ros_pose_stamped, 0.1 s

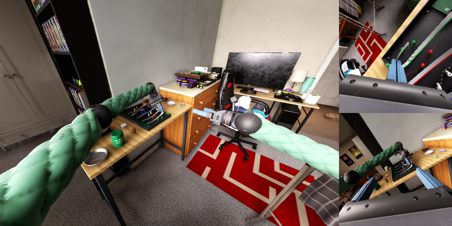R 653 -241 1064, 76 64 -7, 60 -74 -29, 110. L 995 -50 899, -38 -42 -82, 20 83 -52, 1. Camera 153 -16 1338, 87 -10 -48, -12 -99 0
right_pose: {position: {x: 0.6525, y: -0.2406, z: 1.0637}, orientation: {x: -0.717, y: -0.145, z: -0.598, w: 0.326}}
right_gripper: {position: 0.1100}
left_pose: {position: {x: 0.9949, y: -0.0501, z: 0.8995}, orientation: {x: -0.150, y: -0.943, z: 0.248, w: 0.164}}
left_gripper: {position: 0.0014}

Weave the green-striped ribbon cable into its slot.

right_pose: {position: {x: 0.6525, y: -0.2404, z: 1.0637}, orientation: {x: -0.717, y: -0.145, z: -0.599, w: 0.326}}
left_pose: {position: {x: 0.9949, y: -0.0499, z: 0.8996}, orientation: {x: -0.151, y: -0.943, z: 0.249, w: 0.163}}
left_gripper: {position: 0.0000}
